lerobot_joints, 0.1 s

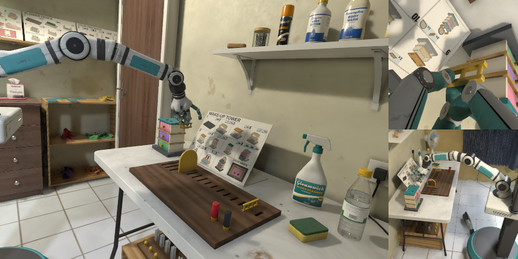R joints 4 56 49 18 52 -114, 878 -1 949, 41 21 -89, -22 97 13, 8, tips 0 -11 147, -20 7 93, 7 10 148, -8 10 148, -76 -25 147. Torso joints 611. Base. Camera 358 -1027 1153, 48 85 -20, 88 -47 10
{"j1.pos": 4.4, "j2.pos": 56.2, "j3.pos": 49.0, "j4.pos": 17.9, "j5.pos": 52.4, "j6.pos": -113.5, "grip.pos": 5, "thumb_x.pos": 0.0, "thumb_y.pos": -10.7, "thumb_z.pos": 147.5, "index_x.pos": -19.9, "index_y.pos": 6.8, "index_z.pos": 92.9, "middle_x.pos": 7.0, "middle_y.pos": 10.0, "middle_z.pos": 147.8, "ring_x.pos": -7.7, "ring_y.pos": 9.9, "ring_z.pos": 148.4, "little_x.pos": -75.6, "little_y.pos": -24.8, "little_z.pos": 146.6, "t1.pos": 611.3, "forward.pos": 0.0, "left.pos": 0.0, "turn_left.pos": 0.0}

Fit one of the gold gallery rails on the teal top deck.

{"j1.pos": 0.4, "j2.pos": 56.0, "j3.pos": 45.7, "j4.pos": 15.8, "j5.pos": 55.5, "j6.pos": -108.1, "grip.pos": 0, "thumb_x.pos": 0.0, "thumb_y.pos": -6.8, "thumb_z.pos": 145.4, "index_x.pos": -20.0, "index_y.pos": 6.8, "index_z.pos": 93.5, "middle_x.pos": 4.8, "middle_y.pos": 6.7, "middle_z.pos": 145.9, "ring_x.pos": -5.8, "ring_y.pos": 7.0, "ring_z.pos": 146.9, "little_x.pos": -74.9, "little_y.pos": -24.0, "little_z.pos": 146.7, "t1.pos": 611.3, "forward.pos": 0.0, "left.pos": 0.0, "turn_left.pos": 0.0}
